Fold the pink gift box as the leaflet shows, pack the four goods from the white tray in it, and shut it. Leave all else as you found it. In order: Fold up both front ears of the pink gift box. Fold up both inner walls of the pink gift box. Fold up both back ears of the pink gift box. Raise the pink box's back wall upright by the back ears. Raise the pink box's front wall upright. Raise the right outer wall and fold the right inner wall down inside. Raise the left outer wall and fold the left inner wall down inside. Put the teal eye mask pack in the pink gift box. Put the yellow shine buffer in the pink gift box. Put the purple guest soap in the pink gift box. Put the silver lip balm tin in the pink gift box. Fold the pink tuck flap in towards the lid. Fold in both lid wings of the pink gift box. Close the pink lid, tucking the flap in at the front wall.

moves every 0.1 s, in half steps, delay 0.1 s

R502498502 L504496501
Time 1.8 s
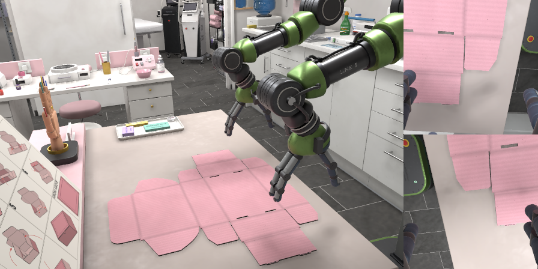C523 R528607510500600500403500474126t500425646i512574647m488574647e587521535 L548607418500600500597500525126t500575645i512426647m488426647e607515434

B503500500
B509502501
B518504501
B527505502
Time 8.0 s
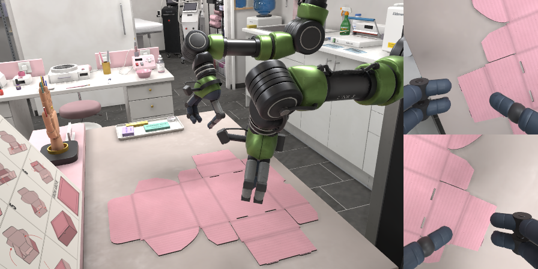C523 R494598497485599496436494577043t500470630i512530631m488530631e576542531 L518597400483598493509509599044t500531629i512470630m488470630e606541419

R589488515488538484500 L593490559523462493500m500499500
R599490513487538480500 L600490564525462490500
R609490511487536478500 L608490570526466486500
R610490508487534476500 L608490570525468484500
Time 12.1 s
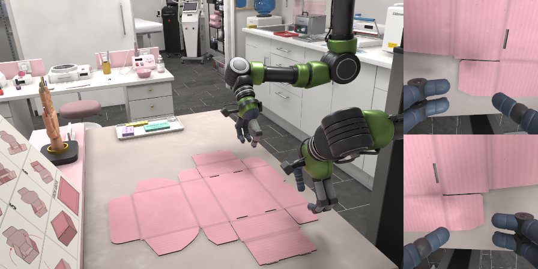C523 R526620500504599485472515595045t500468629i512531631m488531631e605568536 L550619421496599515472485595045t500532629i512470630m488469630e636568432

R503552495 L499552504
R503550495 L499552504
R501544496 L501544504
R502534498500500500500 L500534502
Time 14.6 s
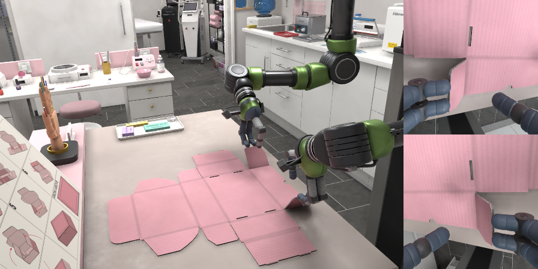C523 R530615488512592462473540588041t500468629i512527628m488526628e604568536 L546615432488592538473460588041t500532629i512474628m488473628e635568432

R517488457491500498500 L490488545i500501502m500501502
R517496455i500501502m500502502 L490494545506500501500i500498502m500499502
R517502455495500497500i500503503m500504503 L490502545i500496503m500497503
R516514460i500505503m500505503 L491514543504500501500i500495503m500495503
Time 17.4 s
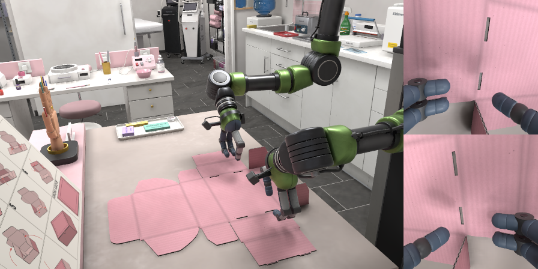C523 R511623490507597478472524593045t500468629i512531631m488531631e587567533 L531623420493597523472476593045t500532629i512470630m488469631e619567425

R450502572509500504500 L499500410491500498500
R449502573509500502500 L499502410491500498500
R450502572509500502500 L497502413491500498500
R457504565509500502500 L501506422491500498500
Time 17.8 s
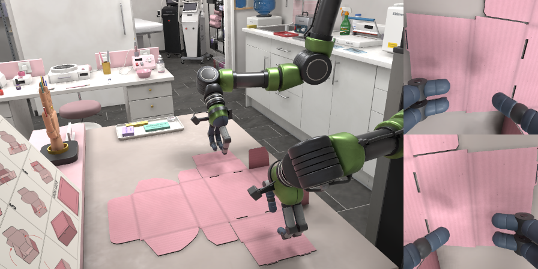C523 R501623503505598482472519594045t500468629i512531631m488531631e579566534 L531623404495598518472481594045t500532629i512470630m488469631e614566420

R469510556 L504510436493500497500
R481512545 L508512453
R489512533 L509512467
R496508519 L508508482
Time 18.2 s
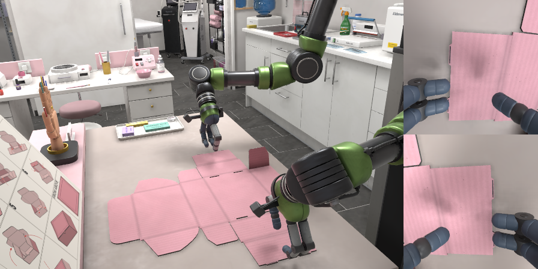C523 R496625512505599484471516594045t500468629i512531631m488531631e575565536 L532626394496599515472484595045t500532629i512470630m488469631e611565417

R500504508
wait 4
R500498500 L500498502
hold
hold
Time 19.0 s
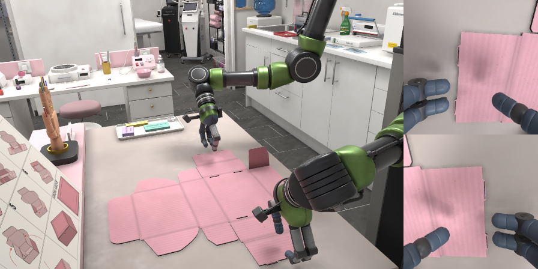C523 R496626513505599485471516594045t500468629i512531631m488531631e574565536 L532626393496599515472484595045t500532629i512470630m488469631e610565416

L500500500
hold
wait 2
R502510500 L502510500
R504522499500502502500 L502520502
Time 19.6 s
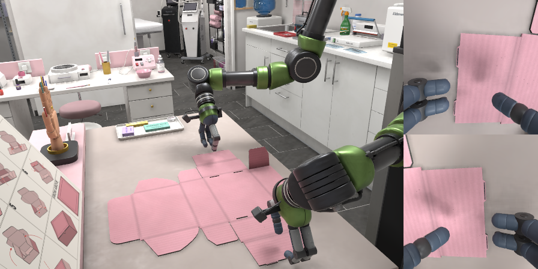C523 R496626513505599485471516595045t500468629i512531631m488531631e574565536 L532627393496599515472484595045t500532629i512470630m488469631e610565416

R503530497 L502528500
R505530497 L500528502
R505520493 L499520506
R506510489 L499510513
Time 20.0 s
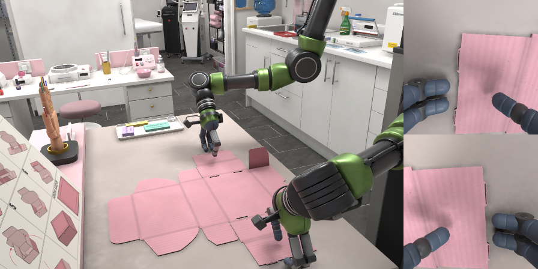C523 R496631512504599485472516595045t500468629i512530630m488531630e575565536 L531631393496599515472484595045t500532629i512470630m488469630e610565416

R508504482 L496502517
R510500479 L495498522500500502500
R508486482493500497500 L496486519507500503500
R506470489489500496500 L499470513513500503500
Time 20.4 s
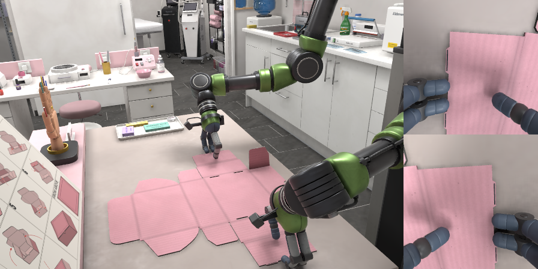C523 R497631509504599485472515595046t500468629i512532631m488532630e575565535 L531631396495599515472485595046t500532629i512469630m488468631e610565417

R506458490482500494500m500497500 L499458513517500504500i500502500
R506452489480500494500i500496499 L499450513520500506500m500504499
R509452484478500495500i500494499m500494499 L498450519520502508500i500506499m500506499
R509454477478500495500i500493498m500492498 L497454523522502507500m500508499
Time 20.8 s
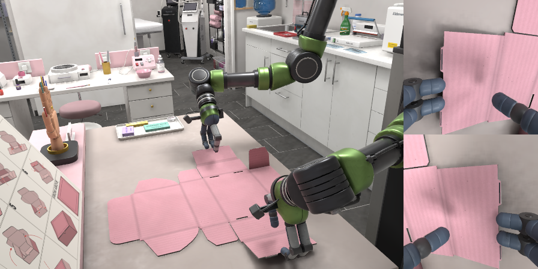C523 R498623508507596475473526593050t500468629i512535632m488536632e575565536 L530623398492596526472473592050t500532629i512465632m488464632e610565416

R510456471478500493500i500492498m500491498 L494458528522500507500i500508498m500509498
R513464466478498493500i500491498m500490498 L493464534524500505500i500509498
R515476458478498493500i500491498 L491476541522500505500i500509498m500510498
R516492453i500492499m500491499 L488492548i500508499m500509499
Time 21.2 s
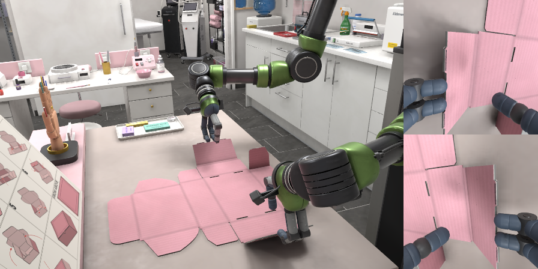C523 R499616504510593465474537589046t500468629i512532629m488532629e575565536 L529616402489593536473463589046t500532629i512468629m488468629e610565415

R515516456500500498500m500494501 L489516543500500500500i500505501m500506501
R513536464515500503500i500499503m500498503 L492536539485500495500m500502503
R512552471526500507500i500503505m500503505 L492552530474500492500i500497505m500497505
R510560473530500508500i500507506m500507506 L494560528471500490500i500491508m500493506
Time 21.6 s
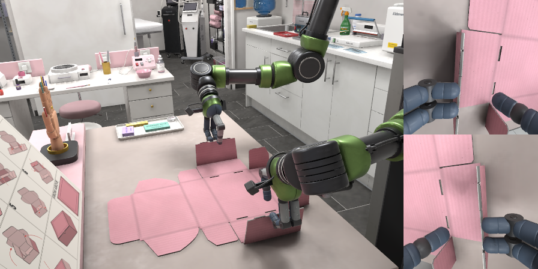C523 R501616497508595469473532591031t500468629i512516621m488516621e576565534 L527616408490595530473468591031t500532629i512484622m488484621e611565418

R511556475526500507500i500513509m500513509 L493556526477500491500i500485511m500488509
R503522475515500505500i500511505m500512506 L491522523487500495500i500489505m500488506
R506484480503500503500i500508503m500509504 L494482520496500501500i500493501m500491504
R512464481494500499500i500506502m500506503 L501464522505500503500
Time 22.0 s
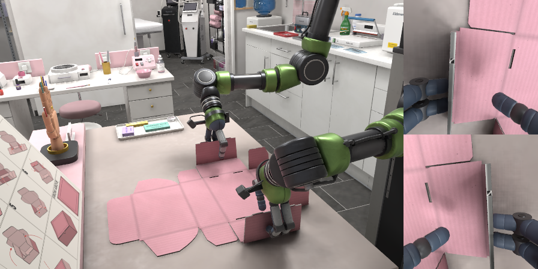C523 R501623493506598481473520594047t500468629i512532632m488532632e579566533 L525623412495598520472479594047t500532629i512468632m488468632e612566421

R514456480489500498500 L501456524509500504500
R511456475487500497500i500500499 L496458528511500504500i500501499
R508460472487500497500i500498499m500498499 L492460528511500504500m500502499
R509464467489500496500i500497499m500497498 L490464531513500503500i500503498m500503498
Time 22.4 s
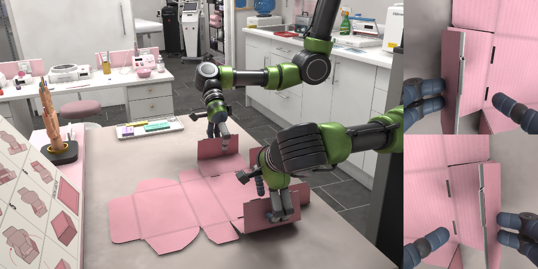C523 R503615489507596474473527593050t500468629i512535632m488536634e580566533 L525615416492596526472473592050t500532629i512465632m488465633e612566422

R511466465489500496500i500496499m500496497 L489466535513500503500i500504498m500504498
R515470464489500496500i500495499m500495497 L492470539513500503500i500504499m500504498
R514474462487500497500m500495498 L491474541511500504500i500504499m500505498
R516478460487500497500i500495499m500496499 L491478543511500504500
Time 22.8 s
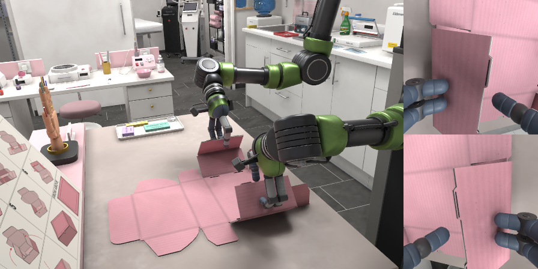C523 R505610482509594468474533591047t500468629i512533631m488532630e580566532 L523610423490594533473466590047t500532629i512468631m488468631e612566422

R515482456487500497500m500498500 L489482543511500504500m500504499
R515486456487500497500i500496499 L490486545513500503500i500502500
R512490462489500496500m500501500 L490490539511500504500
R510494473 L494494528
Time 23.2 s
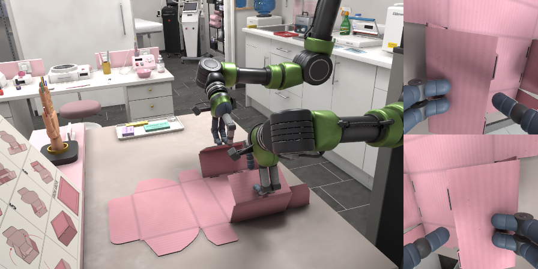C523 R507607475511592461474540588044t500468629i512529630m488530630e581566531 L520607431489591539474459588044t500532629i512471630m488471630e613566423

R503500497500500500500i500501500 L501500504500500502500
R495506524504500501500m500500501 L507506478496500499500
R488516550511500504500i500502501 L516516453489500496500i500499501m500500501
R483526563515500505500i500502501 L519526436483500496500m500499501
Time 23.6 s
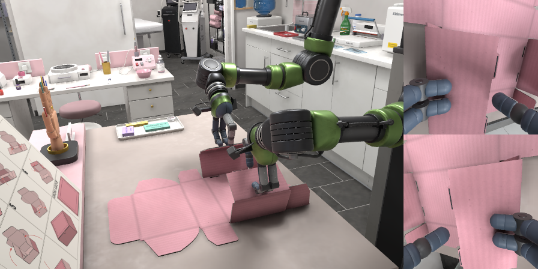C523 R507607476511592462474540588044t500468629i512529630m488531630e581566531 L521607429489592538474460588043t500532629i512472630m488472630e613566423

R478538568520500506500i500502501 L519538430480500494500m500498501
R473542565522500507500i500502501 L512542432478500493500i500498501
R455534549522500507500i500502501 L490534435478500493500m500498501
R437522528522500505500 L462522441480500494500
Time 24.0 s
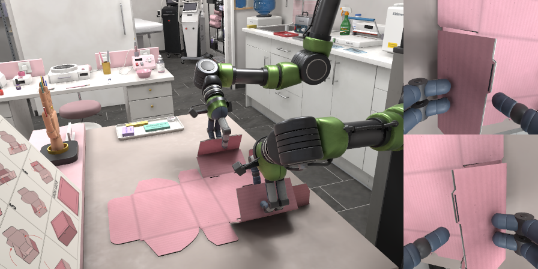C523 R502614489507597475473526593046t500468629i512531631m488531631e578566532 L523614416493596525472474592045t500532629i512470631m488470631e611566421

R421510503515500505500 L438510452485500497500
R417506488511500504500i500499500 L425506465489500498500
R417506477 L418506473
R423510476505500503500 L421510478494500499500
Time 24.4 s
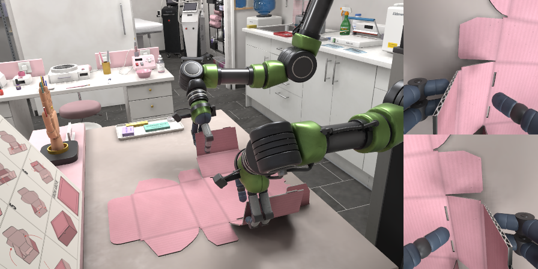C523 R489616489506598482473519594046t500468629i512531631m488531631e568563530 L512616409495598519472480594045t500532629i512470631m488470631e602563417

R442524480 L442524486
R466536485505500503500 L464536496496500499500
R486538491 L482538500496500501500
R494530493 L492530502496500501500
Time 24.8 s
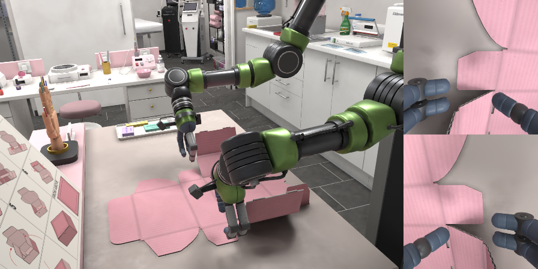C523 R478622485505599485472516595045t500468629i512531631m488531631e555557527 L502622406496599516472483594045t500532629i512470631m488470631e589557413

R499518496 L498518502
L500508502
hold
R502500502
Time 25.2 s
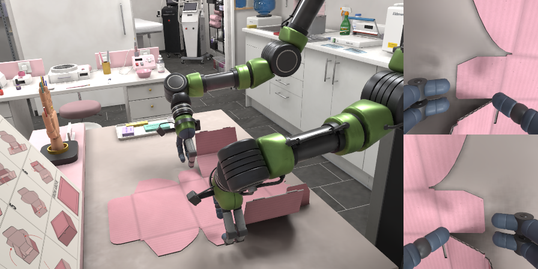C523 R478625484504599485472515595045t500468629i512530631m488531631e555557526 L501625407495599515472484595045t500532629i512470631m488470631e588557413

hold
hold
hold
R502510500 L502512500
R502524498 L500526500
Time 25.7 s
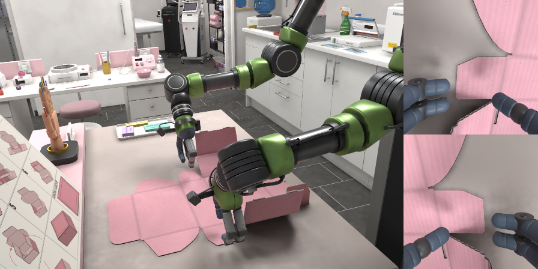C523 R478625484504599485472515595045t500468629i512530631m488531631e555557527 L501625407495599515472484595045t500532629i512470631m488470631e588557413

R501534496 L500536500500502500500
R501536496 L500534500
R505524493 L499524506
R506510489 L499510513
